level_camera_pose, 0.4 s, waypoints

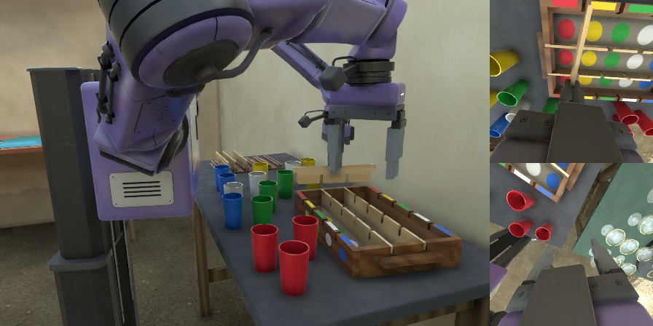R 176 136 513, 0 100 0, 79 0 -61, 75. L 236 246 912, 0 100 1, 4 1 -100, 4. Base. Camera 384, -1 24 97, 100 3 0
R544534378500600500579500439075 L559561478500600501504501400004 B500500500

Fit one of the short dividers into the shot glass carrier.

L571565435500600500516500401000
